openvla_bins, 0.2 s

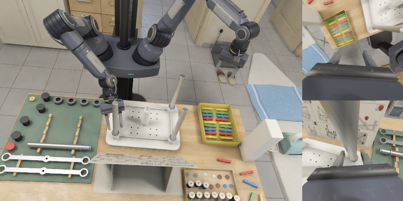R -176 126 1059, 13 98 16, -94 17 -29, 50. L 349 -135 1021, -13 60 79, -89 -42 18, 66. Base. Camera 1061, 13 -60 -79

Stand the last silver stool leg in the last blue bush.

122 109 134 130 129 130 115 128 128 128 128 128 128 153 128 128 128
